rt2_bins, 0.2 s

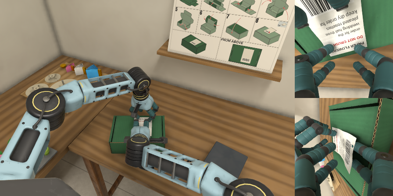R 550 210 865, 72 39 -57, -50 -27 -82, 27, tips 18 -21 132, 19 22 132, -19 21 131, -19 -20 131. L 642 251 854, 20 4 -98, -14 99 1, 34, tips 18 25 131, 19 -25 131, -19 -25 131, -19 26 131. Base. Camera 98 -92 1509, 64 39 -66, 50 -87 -3

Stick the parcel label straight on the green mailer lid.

0 128 128 128 128 128 128 113 128 128 128 128 134 127 128 128 128 128 128 128 128 128 128 128 129 128 172 128 128 128 128 128 128 128 128 128 128 128 128 128 128 128
